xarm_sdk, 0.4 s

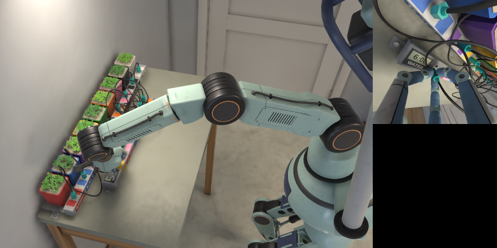R 612 148 908, 7 -43 -90, 17 -89 43, 7, tips 0 -11 144, 9 6 145, -10 6 145. Base. Camera 214 810 1909, 16 -65 -74, -97 -23 0
arm.set_servo_cartesian([611.6, 148.2, 908.2, 154.5, 0.6, 10.4])
arm.set_gripper_position(40)
arm.move_thumb(0.0, -11.4, 144.0)
arm.move_index(9.4, 5.9, 145.1)
arm.move_middle(-9.6, 6.1, 145.0)
base.move(0.0, 0.0, 0.0)

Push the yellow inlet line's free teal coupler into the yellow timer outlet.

arm.set_servo_cartesian([617.4, 139.1, 909.0, 154.5, 0.6, 10.5])
arm.set_gripper_position(236)
arm.move_thumb(0.0, 16.7, 123.7)
arm.move_index(-30.1, -14.6, 104.6)
arm.move_middle(29.3, -14.1, 105.6)
